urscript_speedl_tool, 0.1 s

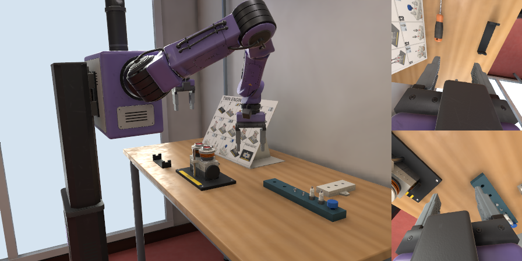R 180 282 1096, -1 100 0, 99 1 -11, 72. L -59 175 1450, 0 100 0, -91 0 -43, 66. Base. Camera 416, -1 19 98, 100 4 0

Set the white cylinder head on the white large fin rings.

speedl(in_tool([-0.017, 0.256, 0.064, -0.02, 0.00, 0.87]), a=5) # right
rq_move(60) # right
speedl(in_tool([0.000, 0.000, 0.000, 0.00, 0.00, 0.00]), a=5) # left
rq_move(77) # left
set_base([0.000, 0.000, 0.00])
